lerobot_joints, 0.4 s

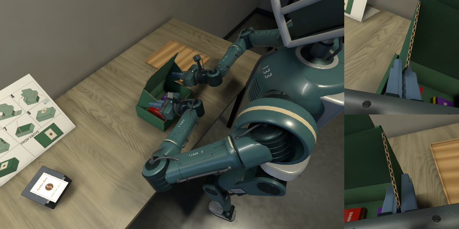R joints 53 33 -89 118 -17 -87 93, 500 -87 146, 94 -3 -34, -4 -100 -3, 2. L joints 59 37 -96 120 -14 -89 100, 496 118 144, 94 7 -35, 9 -100 4, 2. Torso joints 430. Base. Camera 123 562 863, 31 -49 -81, -86 -50 -2
{"right_j1.pos": 52.6, "right_j2.pos": 32.7, "right_j3.pos": -88.8, "right_j4.pos": 118.0, "right_j5.pos": -16.7, "right_j6.pos": -86.7, "right_j7.pos": 92.6, "right_grip.pos": 2, "left_j1.pos": 58.8, "left_j2.pos": 36.7, "left_j3.pos": -96.2, "left_j4.pos": 120.4, "left_j5.pos": -14.2, "left_j6.pos": -89.2, "left_j7.pos": 100.2, "left_grip.pos": 2, "t1.pos": 429.6, "forward.pos": 0.0, "left.pos": 0.0, "turn_left.pos": 0.0}

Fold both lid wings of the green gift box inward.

{"right_j1.pos": 48.0, "right_j2.pos": 31.4, "right_j3.pos": -94.7, "right_j4.pos": 113.4, "right_j5.pos": -35.3, "right_j6.pos": -87.3, "right_j7.pos": 103.1, "right_grip.pos": 0, "left_j1.pos": 53.4, "left_j2.pos": 33.7, "left_j3.pos": -101.6, "left_j4.pos": 114.5, "left_j5.pos": -32.1, "left_j6.pos": -92.9, "left_j7.pos": 107.3, "left_grip.pos": 0, "t1.pos": 430.2, "forward.pos": -0.1, "left.pos": -0.2, "turn_left.pos": 0.0}
